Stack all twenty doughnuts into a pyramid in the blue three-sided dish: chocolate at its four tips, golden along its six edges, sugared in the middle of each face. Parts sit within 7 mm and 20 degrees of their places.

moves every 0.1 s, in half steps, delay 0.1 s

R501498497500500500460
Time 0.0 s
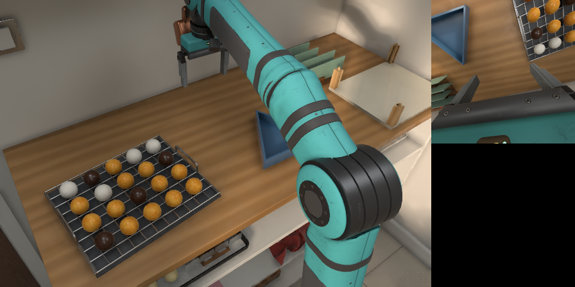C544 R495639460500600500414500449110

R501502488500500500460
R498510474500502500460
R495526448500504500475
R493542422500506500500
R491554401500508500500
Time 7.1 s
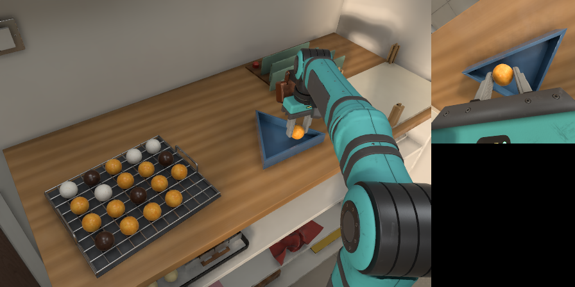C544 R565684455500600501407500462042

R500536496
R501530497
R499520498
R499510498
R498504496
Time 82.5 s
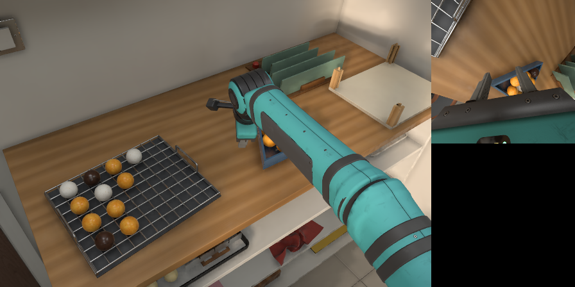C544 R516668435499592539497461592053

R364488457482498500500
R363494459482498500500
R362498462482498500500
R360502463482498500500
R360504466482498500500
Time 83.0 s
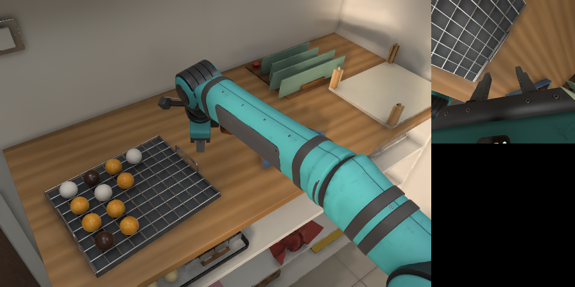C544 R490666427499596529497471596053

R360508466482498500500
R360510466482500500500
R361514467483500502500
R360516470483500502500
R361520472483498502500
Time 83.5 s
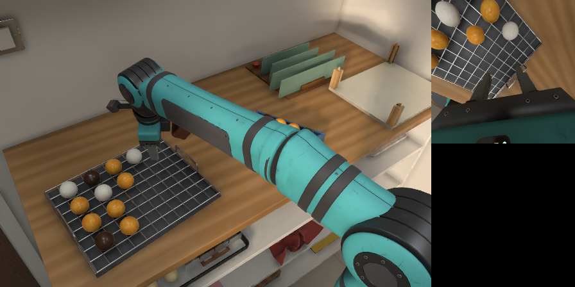C544 R459668419500599516496484599053

R361524472482498500500
R363530473482498500500
R369534474482500500500
R389534478485500501500
R412532483488500502500
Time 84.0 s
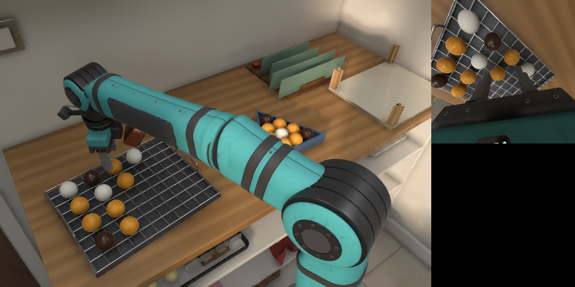C544 R430674414500600504496496600053

R445526491
R470520495
R490510498498500501500
hold
R502500499
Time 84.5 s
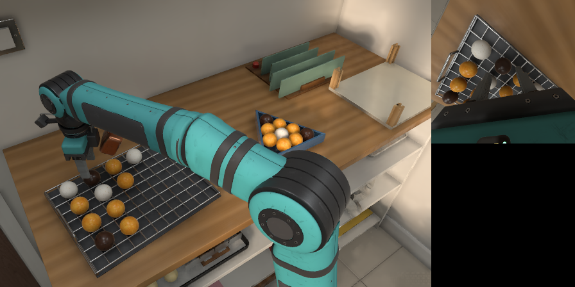C544 R421679412500600500496500600053

hold
hold
hold
R503500501
R504514500
R504530500
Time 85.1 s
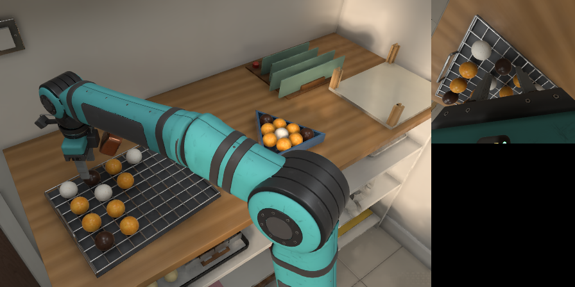C544 R421679412500600500496500600053

R504540500
R504540500
R504530500
R504518498
hold
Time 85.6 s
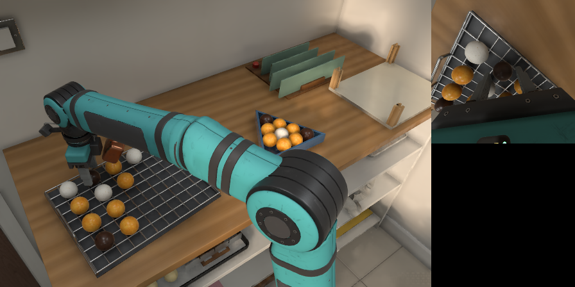C544 R421687412500600500496500600053

R502500499500500500488
hold
hold
hold
hold
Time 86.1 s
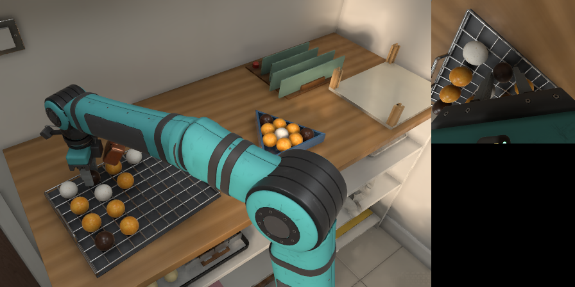C544 R421688412500600500496500600042

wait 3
R504492500
R512474501502498499500
R526454507502494499500
R557434513502488499500
R590428520500480500500
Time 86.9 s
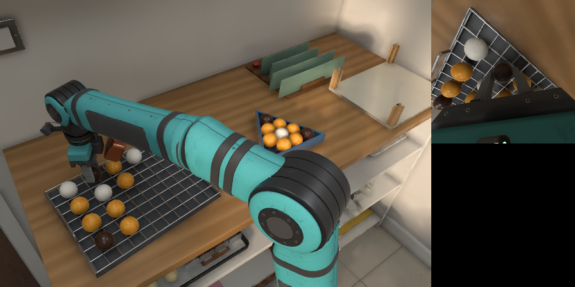C544 R424682413500600500493500600041

R616434527500476500500
R631444530500472500500
R638458533500470500500
R640466534500470500500
R642472533500470500500
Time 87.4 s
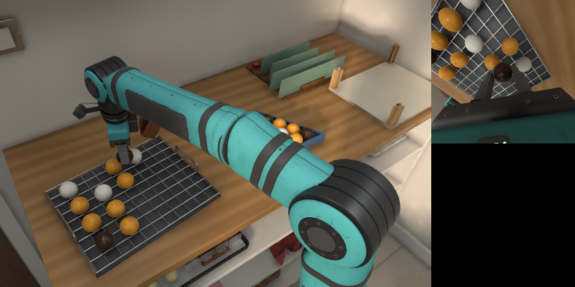C544 R450671420499600500473500596041

R644476532502470499500
R644480532502470499500
R645484534502468499500
R645488534501468497500
R645492534501468497500
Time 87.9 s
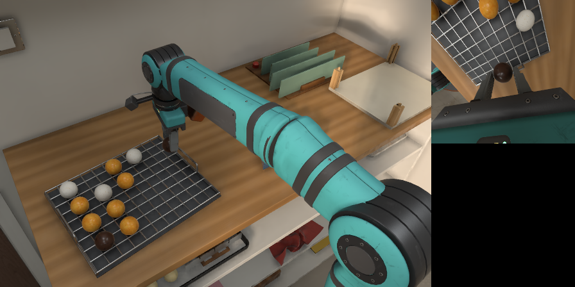C544 R480667427499600500453499588041

R645494534501470497500
R645498534502470499500
R645500534502470499500
R645504534502468499500
R645508534501468497500
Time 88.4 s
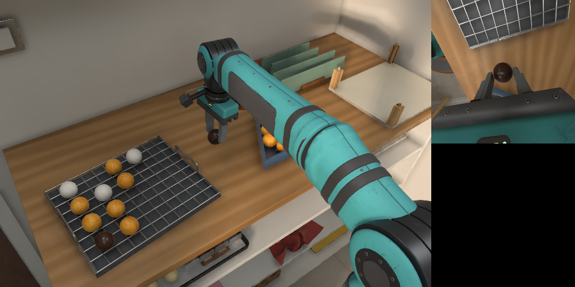C544 R509667434499600500434499575041

R645512534501468497500
R644516532501470497500
R638522531501472497500
R618530526501476497500
R593534521501480497500
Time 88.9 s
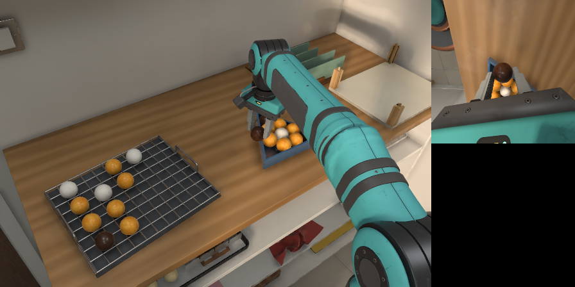C544 R538671441499600500420499560041

R557530513
R531524506
R512514501500498500500
hold
hold
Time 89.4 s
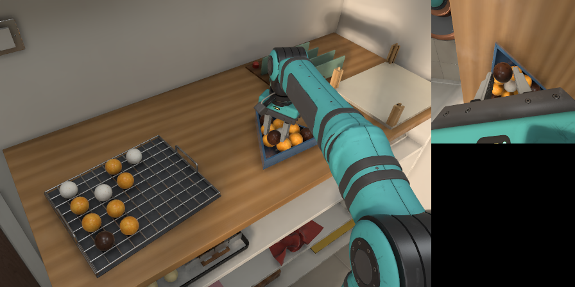C544 R546676443499600500417499555041

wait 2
R499502498
R499518498501500497500
R499534498
R498548496
R498550496
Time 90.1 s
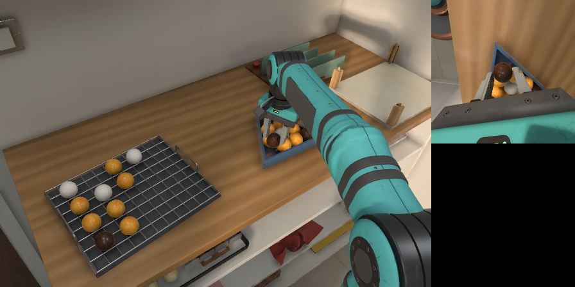C544 R546681443500600500417500555041

R499542498
R499532498
R499518498
R499508498
hold
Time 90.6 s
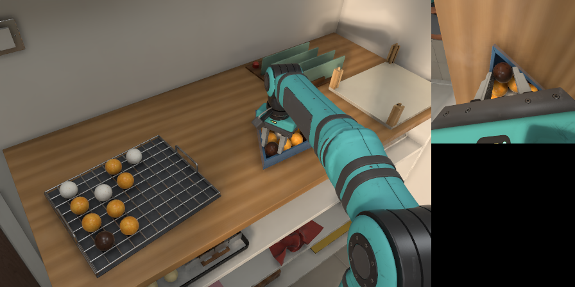C544 R545688443500600500417500555041

R499500498500500500512
hold
R501498497
hold
hold
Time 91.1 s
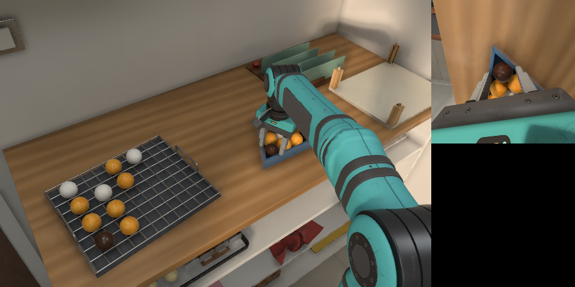C544 R545688443500600500417500555053

hold
R496494497
R487480498
R470464495
R439452492
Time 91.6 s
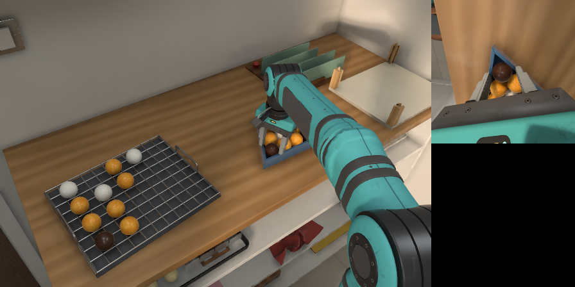C544 R544686443500600500417500555053

R408450488
R383456488
R371464487
R365472485
R363476484
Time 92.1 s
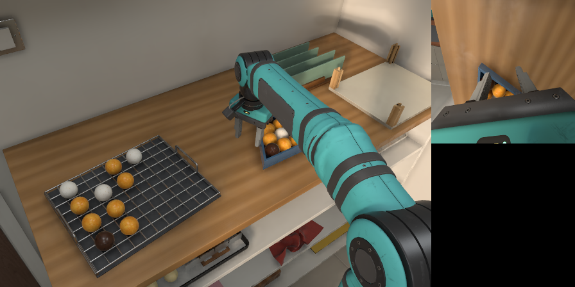C544 R521677441501600500417501555053

R362480483
R362484483
R361488485
R361490485
R361492485
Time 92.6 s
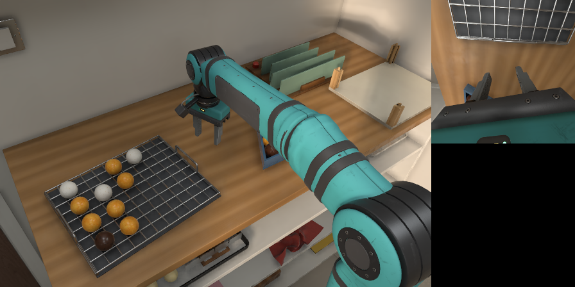C544 R492674438501600500417501555053

R360496484
R362498483
R363502484
R364506486
R368512486
